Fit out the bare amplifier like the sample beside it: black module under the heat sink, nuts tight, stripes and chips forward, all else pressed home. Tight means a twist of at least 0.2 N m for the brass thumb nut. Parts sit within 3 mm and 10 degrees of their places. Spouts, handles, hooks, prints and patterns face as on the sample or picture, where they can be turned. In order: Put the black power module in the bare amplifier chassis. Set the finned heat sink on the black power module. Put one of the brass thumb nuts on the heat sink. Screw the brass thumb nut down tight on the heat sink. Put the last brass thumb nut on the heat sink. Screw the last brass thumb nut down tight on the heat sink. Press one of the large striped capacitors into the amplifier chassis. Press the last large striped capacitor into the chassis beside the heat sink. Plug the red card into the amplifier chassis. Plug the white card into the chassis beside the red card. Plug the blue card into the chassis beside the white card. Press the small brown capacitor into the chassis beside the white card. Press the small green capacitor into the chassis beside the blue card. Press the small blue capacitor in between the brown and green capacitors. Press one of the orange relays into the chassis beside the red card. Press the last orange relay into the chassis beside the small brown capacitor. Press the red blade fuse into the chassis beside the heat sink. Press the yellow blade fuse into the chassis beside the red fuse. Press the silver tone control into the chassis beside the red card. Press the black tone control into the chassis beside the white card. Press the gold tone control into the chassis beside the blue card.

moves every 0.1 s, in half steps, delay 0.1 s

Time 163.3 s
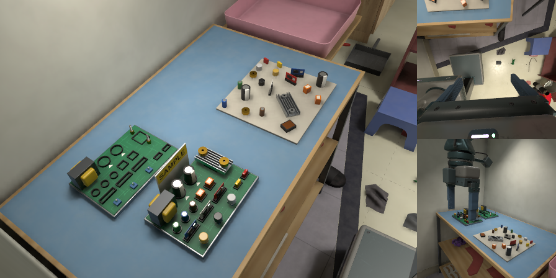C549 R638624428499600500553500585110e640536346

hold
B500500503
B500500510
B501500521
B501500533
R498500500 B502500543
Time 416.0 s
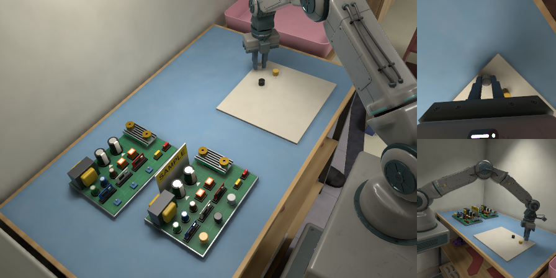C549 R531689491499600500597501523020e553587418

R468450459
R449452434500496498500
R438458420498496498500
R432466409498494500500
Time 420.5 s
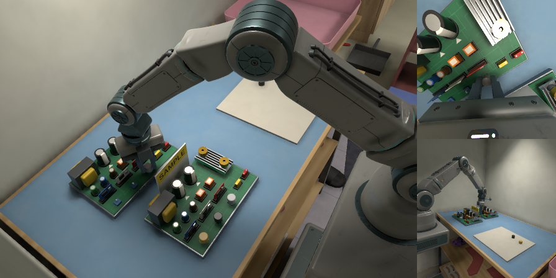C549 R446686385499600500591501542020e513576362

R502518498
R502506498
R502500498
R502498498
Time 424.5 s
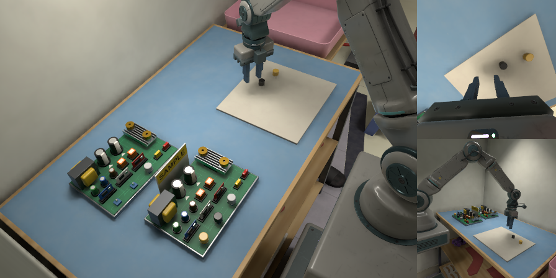C549 R524678464500600500588500547033e553566401

R528530529
R513526514
R505518505
R500508500
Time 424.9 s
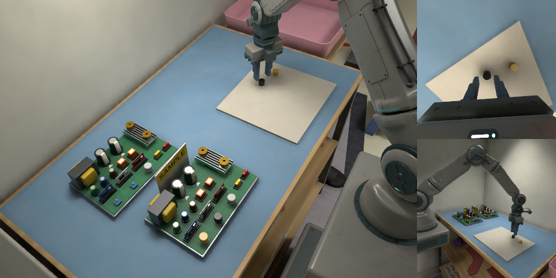C549 R531684471500600500588500548033e556570407

hold
R500500498
R500500500
hold
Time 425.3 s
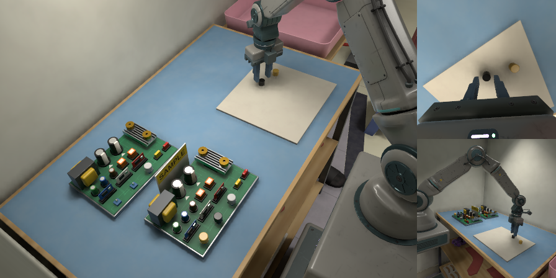C549 R531685471500600501588500548033e555571407

hold
R500508500
R500516500
R500520500
R500520500
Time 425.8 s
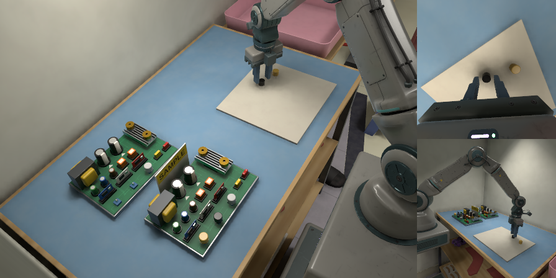C549 R531687471500600501588500548033e555572408

R500516500
R500510500
R500504500
hold
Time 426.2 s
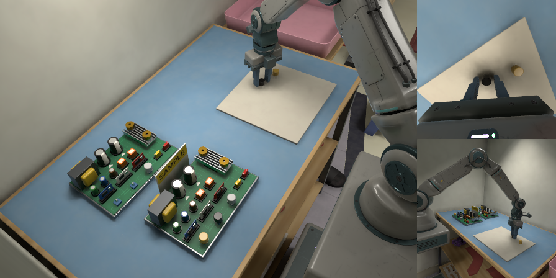C549 R531690471500600501588500548033e555573409

R500500500500500500467
hold
hold
hold
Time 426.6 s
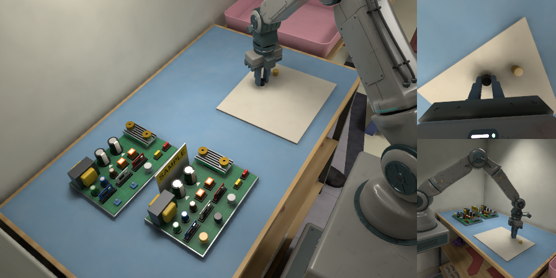C549 R531690471500600501588500548020e554573409

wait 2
R500486500
R497470494
R482456481
R466452462
R444452441
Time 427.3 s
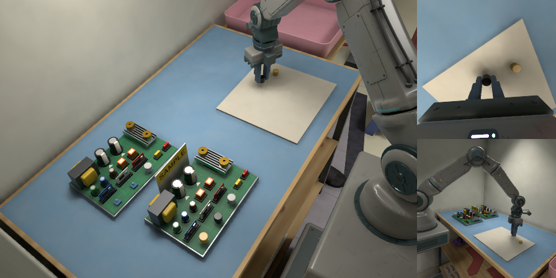C549 R530685470500600501588500548020e555570407

R433456423498502498500
R423466415
R421474413500502500500
R421480413
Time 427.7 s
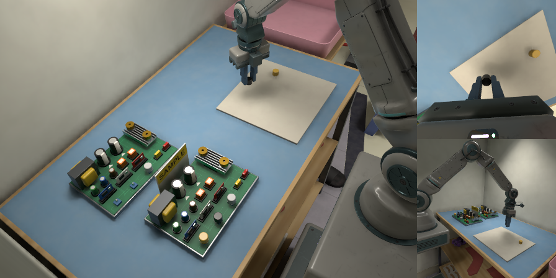C549 R517676456500600500588500547020e550563396

R421482413500502500500
R420488411
R418490412498502500500
R418492412
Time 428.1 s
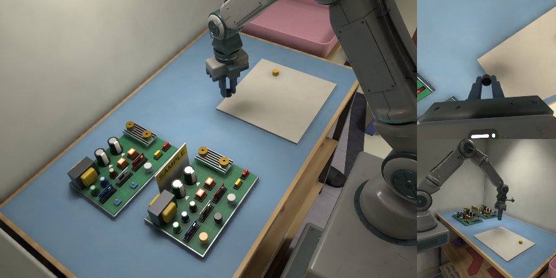C549 R500673439500600501589499546020e543559385

R421496413
R420498411500502500500
R420500411
R418502412
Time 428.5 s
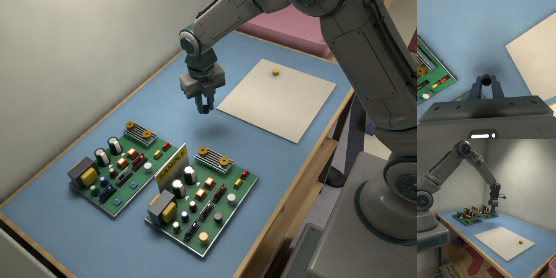C549 R484672421500600500589500545020e536559377

R420504411500502502500
R420506411
R420506411
R419508414498502500500
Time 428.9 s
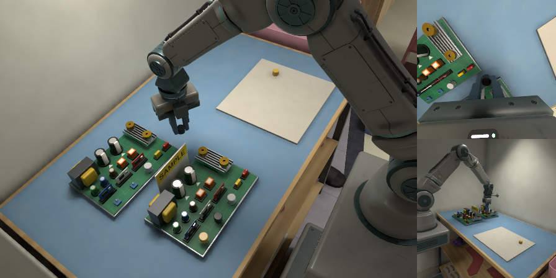C549 R467672404500600500590500544020e528562368

R421510413
R421514413500502500500
R423516415
R433520425500502500500
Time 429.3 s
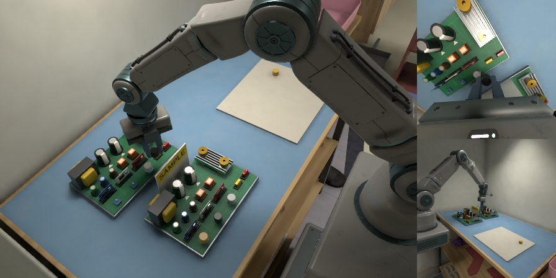C549 R450674386500600500590500543020e519568360

R446522439
R464524462
R480524479
R493518493
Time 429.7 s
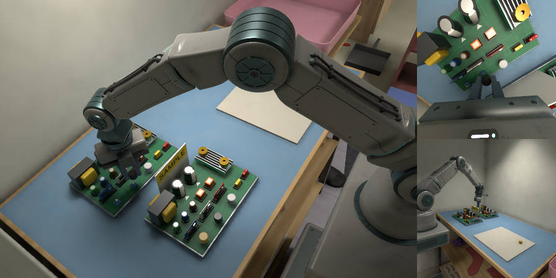C549 R438679374501600500591500542020e511576355

R497510496
R500504500
hold
hold
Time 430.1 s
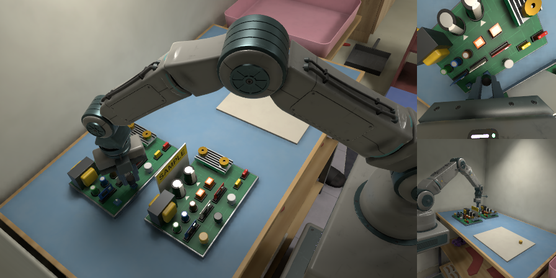C549 R437681373500600500591500542020e510578354

R500500500
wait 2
R502506500
R502512502
R500516502
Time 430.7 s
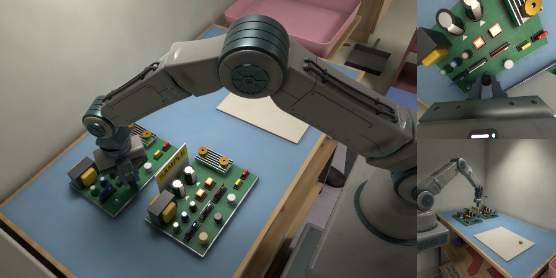C549 R437682373500600500591500542020e510578354

R500514500
R500512500
R500512500
R500508500
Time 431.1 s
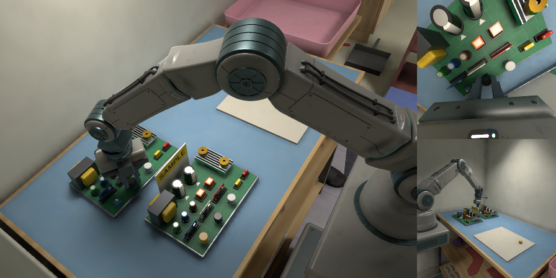C549 R437685373500600500591500542020e509579355

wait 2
R500510500
R500518500
R500526500
R500532500
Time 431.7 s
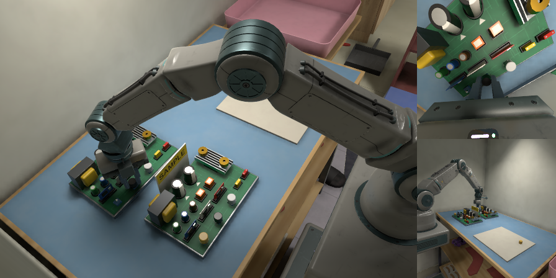C549 R437686373500600500591500542020e509580355

R502534500
hold
hold
R502518500
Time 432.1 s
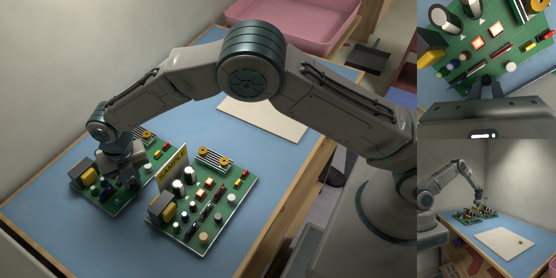C549 R437686373499600500591501542020e509580355

R502506500
R502500500
R502496500
hold
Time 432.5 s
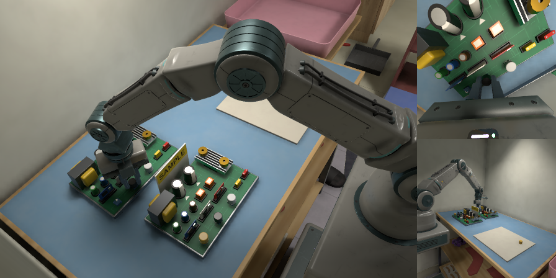C549 R437686373500600500591500542020e509580355

hold
R500500500500500500500
hold
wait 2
R500500500500500500510
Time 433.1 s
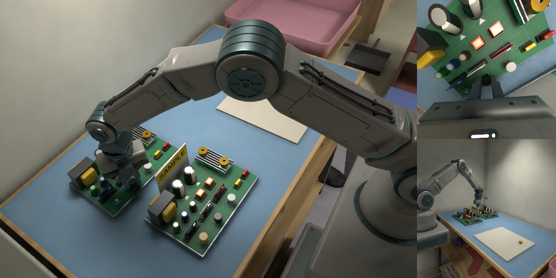C549 R437686373500600500591500542020e509580355

R500500500500500500509
hold
hold
R502494500
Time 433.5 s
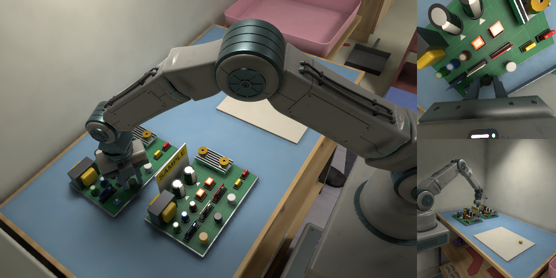C549 R437686373500600500591500542029e509580355

R502480500
R507466507
R521458525
R541458545
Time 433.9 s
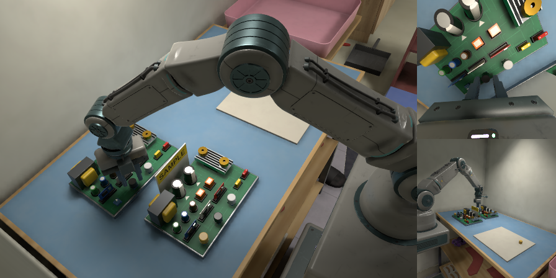C549 R438681374500600500591500542029e510577354

R559464566
R572474578
R577484583500498498500
R579490583500498498504
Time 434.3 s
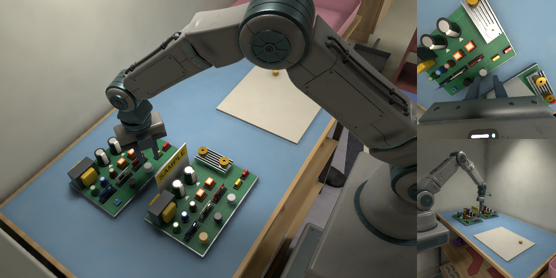C549 R451675387499600500591500542029e518569360

R579494583500498500500
R577498583500498500500
R577500583
R577500583
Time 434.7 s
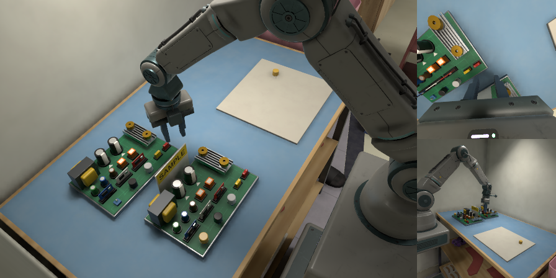C549 R467674403500600500590500544033e527563367

R579498585500498500500
R579500585
R577500585
R577500583
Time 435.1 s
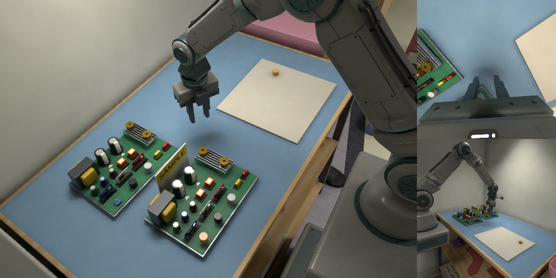C549 R483674420500600500590501544033e535560376

R579500583502498500500
R579502583
R577502583
R577504583
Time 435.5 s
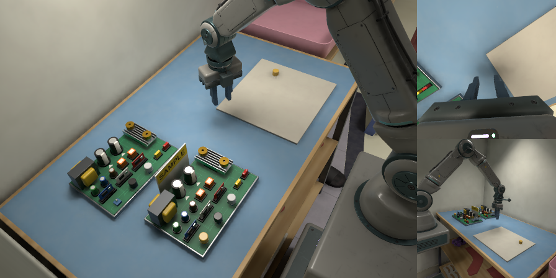C549 R499674437500600500589500545033e542559383

R577504585500498500500
R577504585
R579506583
R579510583500498498500
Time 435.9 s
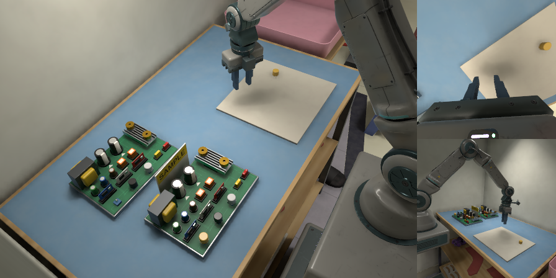C549 R515675453499600500589500546033e549561392

R579512583
R577514583
R576516581
R572520578
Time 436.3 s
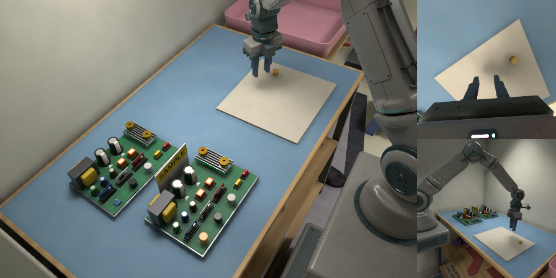C549 R531677470500600500588500547033e555566402

R562522568500498500500
R546524550
R528526529
R513526514
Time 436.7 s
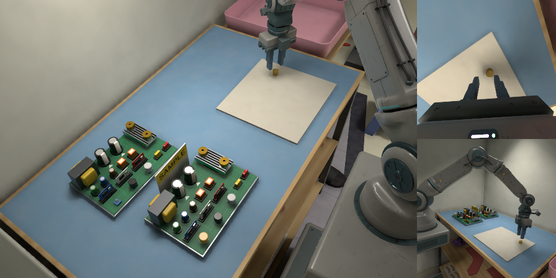C549 R543682482500600500588500548033e561573412

R503518506
hold
R500502500
hold
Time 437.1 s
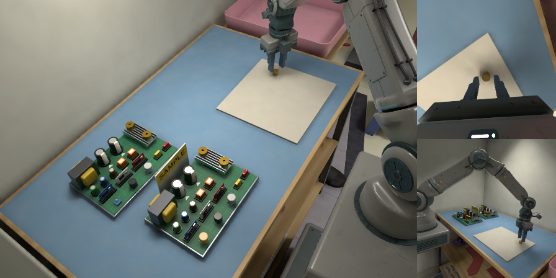C549 R544685483500600500588500548033e561576414

hold
hold
R500506498
R500514498
R500520500
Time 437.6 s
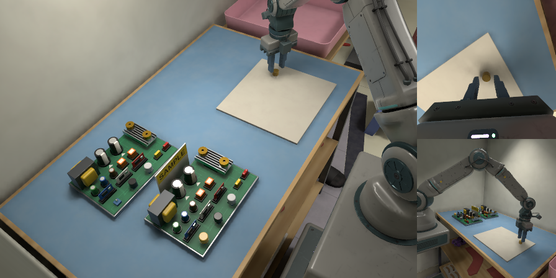C549 R544686483500600500588500548033e561576414

R500520500
R500516500
R500512500
hold
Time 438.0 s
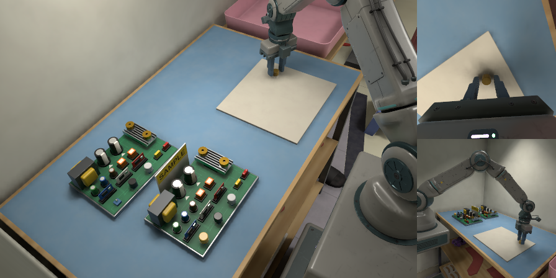C549 R544690483500600500588500548033e561578415

hold
R500498500500500502467
hold
hold
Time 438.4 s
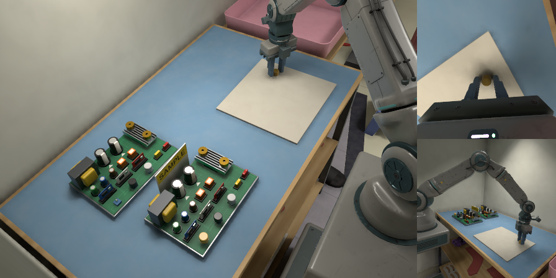C549 R544690483500600500588500548021e561578416

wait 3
R500486498
R497472494
R482458479
R464456462
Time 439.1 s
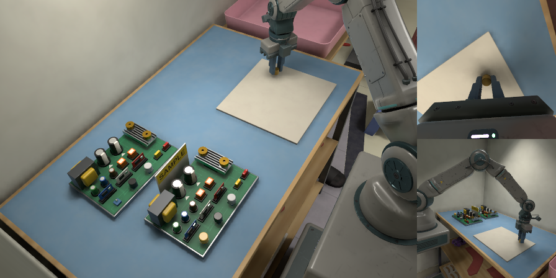C549 R544687483499600500588500548020e561576414

R444456441
R433460425500502498500
R425468416
R423474415
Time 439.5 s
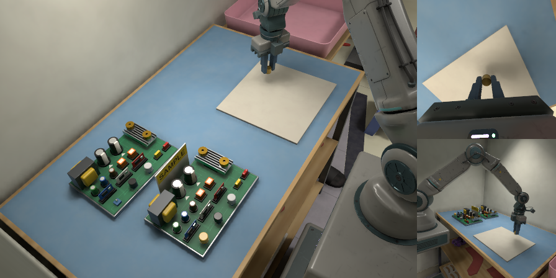C549 R534679472500600500588500547020e557568406

R423480417
R423482415500502500500
R423486413
R423488415
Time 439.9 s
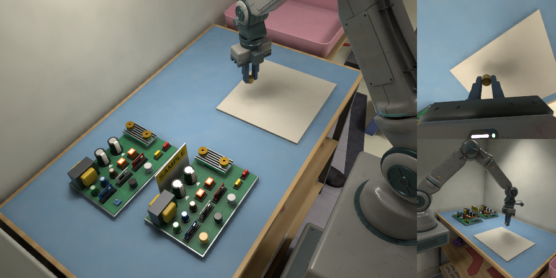C549 R518674455500600500588500547020e550561394

R423492415
R421492415
R421494413498502500500
R421496413
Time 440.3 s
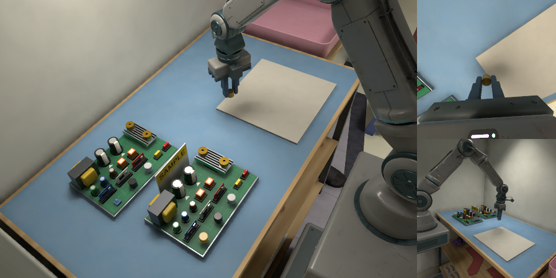C549 R502672438500600501589500546020e544559384

R423498413
R423498413500502502500
R423500415
R421500415
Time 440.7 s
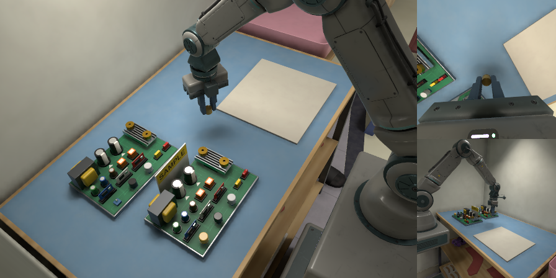C549 R486672421500600500589500545020e537558376

R421502415
R423504413500502500500
R423504413
R423504413
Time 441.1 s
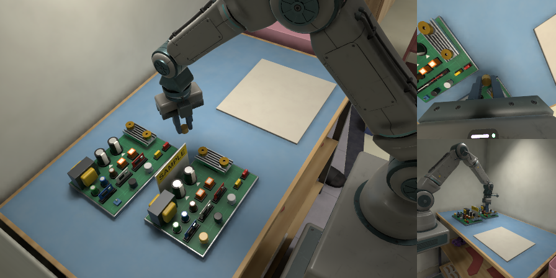C549 R469672404500600500590500544020e530561368

R423506415
R423508415
R423510415500502500500
R423510413
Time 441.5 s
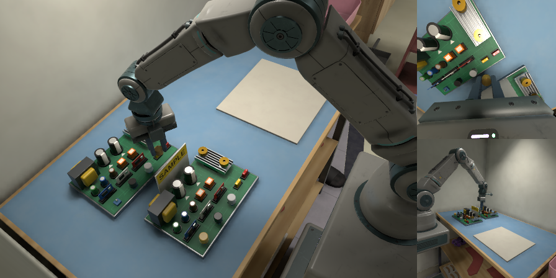C549 R453673387500600500590500544020e521566360

R423512415
R423514417498502502500
R433518427
R446520441
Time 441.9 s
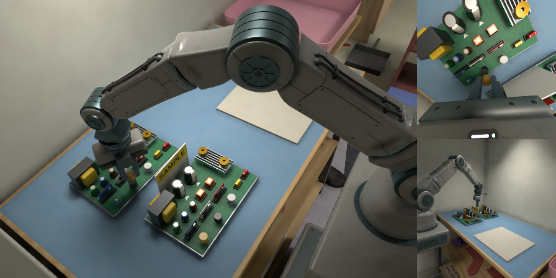C549 R437676370500600500590500543020e512575352

R467522464
R482524479500500500500
R493518493
R498510498
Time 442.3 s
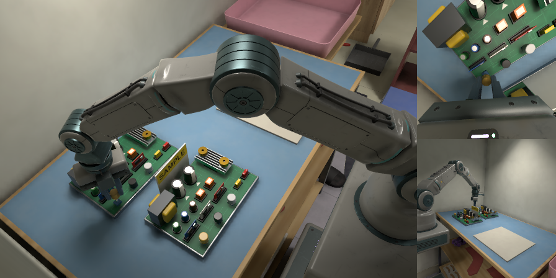C549 R429680361500600500591500542020e507582348

hold
hold
R500500500
hold
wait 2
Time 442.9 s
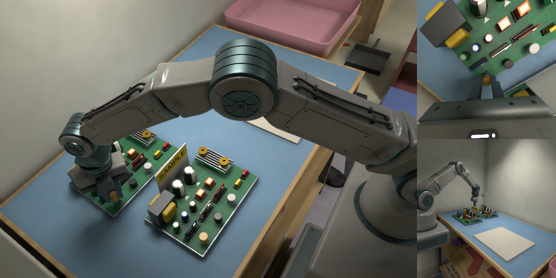C549 R428682361500600500591500542020e506583348

R500506500
R500512500
R500516500
R500516500
R500514500
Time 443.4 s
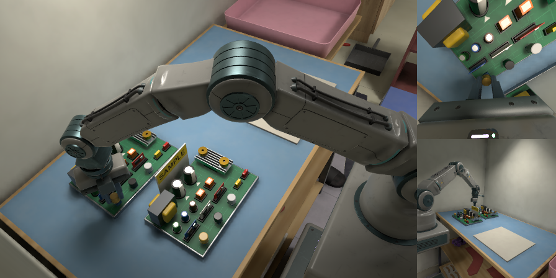C549 R428684361500600500591500542020e505584348

R500512502
hold
hold
hold
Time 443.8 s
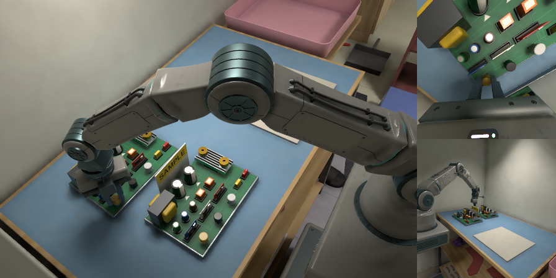C549 R428686361500600500591500542020e505585348

R500512500
R500520500
R500526500
R502532500
R500532500
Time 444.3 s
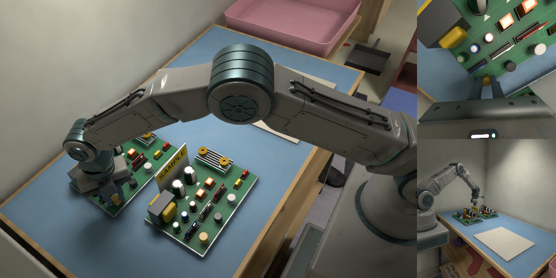C549 R428686361499600500591501542020e504586348

hold
hold
R500518500
R500506500
R500500500
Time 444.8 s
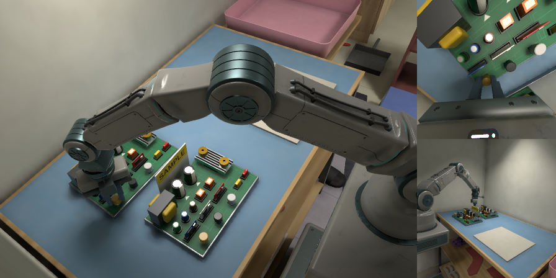C549 R428686361499600500591501542020e505586348

R500498500
R500496500
hold
hold
R500496500500500500510
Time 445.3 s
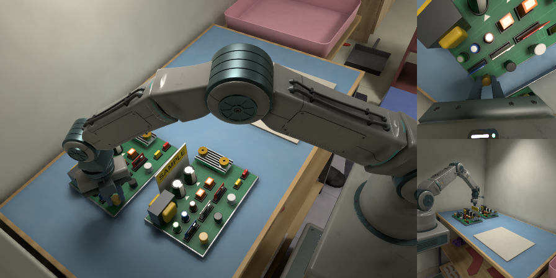C549 R428686361500600500591500542020e505585348

R500496500500500500508
hold
hold
R502494500
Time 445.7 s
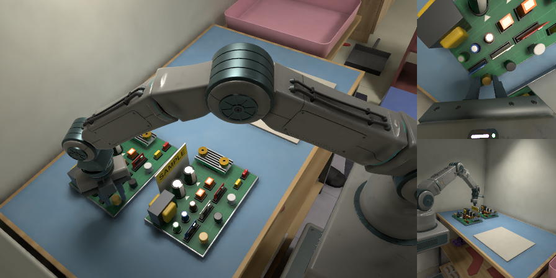C549 R428685361500600500591501542028e505585348

R502482500
R500460500
R498440500
R506420501500500500532
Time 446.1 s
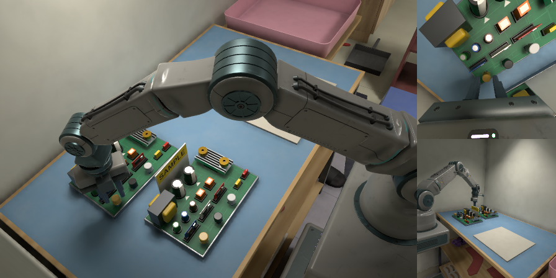C549 R428680361500600500591500542028e506583348

R522408498
R546408495
R570422493
R582444493
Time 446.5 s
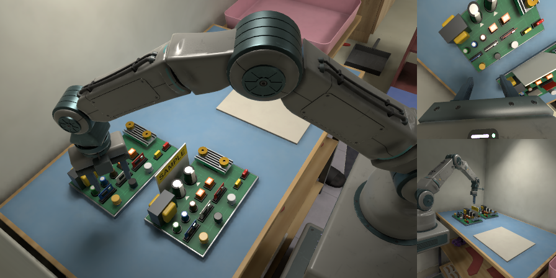C549 R434662360499600500591501542060e513572347

R576460494
R558474495
R538482497
R524490498
